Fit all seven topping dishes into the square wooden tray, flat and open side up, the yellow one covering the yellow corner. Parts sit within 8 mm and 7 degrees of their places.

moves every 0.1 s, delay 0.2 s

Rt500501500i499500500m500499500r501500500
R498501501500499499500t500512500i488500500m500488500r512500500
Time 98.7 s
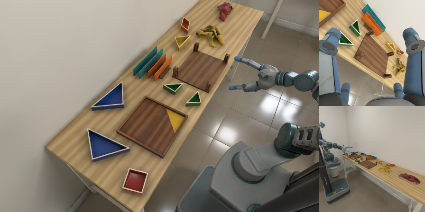C553 R604670424439551561564487576160t500407658i593500658m500593658r407500658e637630320

R495502502501497497500
R491504503501495493500t500511499i489500499m500489499r511500499
R487506505502492488500t500510499i490500499m500490499r510500499
R483508507503488484500t500511500i489500500m500489500r511500500
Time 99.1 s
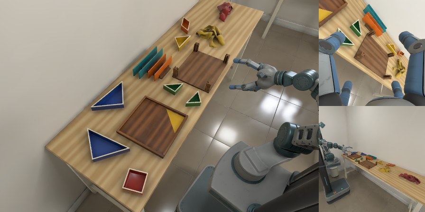C553 R602671424438552559561485577146t500418658i583500658m500583658r417500658e638630321

R480510508504484480500t500513500i488500500m500488500r512500500
R479510508504482478500t500513500i488500500m500488500r512500500
R479510507505481478500t500512500i488500500m500488500r512500500
R480510507505481479500t500512500i488500500m500488500r512500500
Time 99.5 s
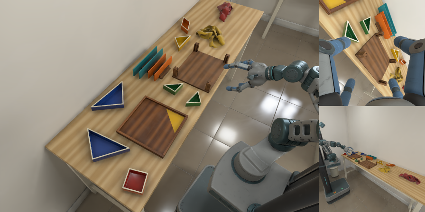C553 R595675427442564550539468586120t500432657i571500658m500571658r429500658e640630326

R481510507504480479500t500512500i488500500m500488500r512500500
R481510507504479479500t500512500i488500500m500488500r512500500
R482510507504479479500t500512500i488500500m500488500r512500500
R482510506503478480500t500512500i488500500m500488500r512500500
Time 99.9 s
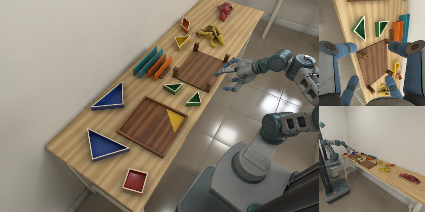C553 R587680430452578539500455589091t500447657i557500658m500557658r443500658e641629337

R482510506502477481500t500512500i488500500m500488500r512500500
R482511507502477482500t500512500i488500500m500488500r512500500
R482511507502477482500t500512500i487500500m500487500r513500500
R482512506501476482500t500512500i487500500m500487500r513500500
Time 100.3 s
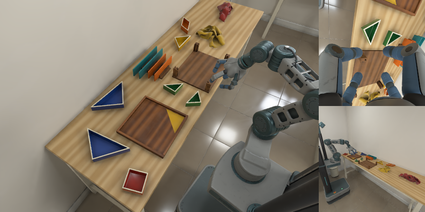C553 R580684432464589529459458581062t500462657i543500658m500543658r457500658e637626349

R482513506500476483500t500512500i487500500m500487500r513500500
R482514507500476483500t500505500i488500500m500488500r512500500
R482515507500475484500t500504500i494500500m500494500r506500500
R480516507498474484500t500501500
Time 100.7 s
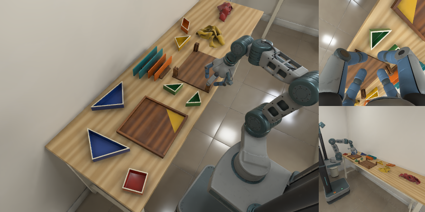C553 R573690435480596519424472559033t500476658i528500658m500528658r472500658e629623362

R480518507497475484500t500506498i494500497m500494497r506500497
R479522507497475485500t500501499i498500499m500498499r502500499
R478526507497475486500t500504498i493500497m500493497r507500497
R480529507497477487500t500505498i490500496m500490496r510500496
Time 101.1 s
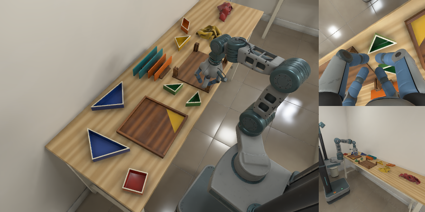C553 R565697437497599511404494527022t500480657i522500657m500522657r478500657e616622375

R482531506497481489500t500507497i488500495m500488495r512500495
R486527504498486492500
R492520503499492496500t500494503i508500504m500508504r492500504
R497512501
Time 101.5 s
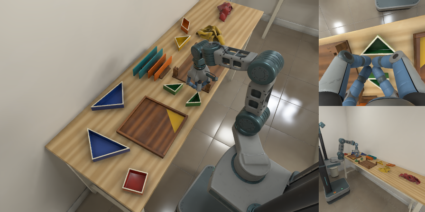C553 R557710440512599507401512496007t500486654i512500653m500512653r488500653e599623386

R499505500500499500500
hold
hold
R500500500
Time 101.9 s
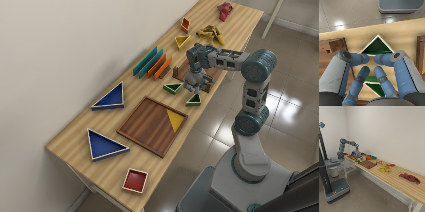C553 R556714440514599507401514491022t500479657i520500657m500520657r480500657e594624389

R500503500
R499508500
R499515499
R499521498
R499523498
